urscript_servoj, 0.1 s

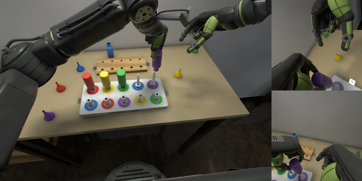R joints 61 61 -29 115 88 -82 58, 456 -214 239, -8 58 -81, 100 1 -9, 37, tips 15 11 125, 15 83 126, 6 44 74, -10 40 66, -21 39 59. L joints 86 4 -66 91 60 -87 49, 471 -126 191, -3 -5 -100, -84 55 0, 18, tips 15 -23 124, 15 -67 125, 6 -45 63, -10 -43 56, -22 -42 51. Torso joints 345. Base. Camera 96 -11 486, 60 -6 -80, -10 -99 0
servoj([1.0698, 1.0733, -0.5095, 1.9996, 1.5343, -1.4228, 1.0202]) # right
rq_move(158) # right
set_thumb([0.015, 0.011, 0.125]) # right
set_index([0.015, 0.083, 0.126]) # right
set_middle([0.006, 0.044, 0.074]) # right
set_ring([-0.010, 0.040, 0.066]) # right
set_little([-0.021, 0.039, 0.059]) # right
servoj([1.5050, 0.0681, -1.1561, 1.5955, 1.0407, -1.5208, 0.8546]) # left
rq_move(208) # left
set_thumb([0.015, -0.023, 0.124]) # left
set_index([0.015, -0.067, 0.125]) # left
set_middle([0.006, -0.045, 0.063]) # left
set_ring([-0.010, -0.043, 0.056]) # left
set_little([-0.022, -0.042, 0.051]) # left
set_torso([0.345])
set_base([0.000, 0.000, 0.0000])

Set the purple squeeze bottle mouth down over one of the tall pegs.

servoj([1.0703, 1.0726, -0.5100, 1.9999, 1.5338, -1.4230, 1.0212]) # right
set_middle([0.006, 0.043, 0.074]) # right
servoj([1.5003, 0.0533, -1.1970, 1.5962, 1.0088, -1.5210, 0.8311]) # left
rq_move(248) # left
set_thumb([0.016, -0.034, 0.122]) # left
set_index([0.016, -0.056, 0.123]) # left
set_ring([-0.011, -0.042, 0.057]) # left
set_little([-0.021, -0.041, 0.052]) # left
set_base([0.000, 0.000, -0.0001])
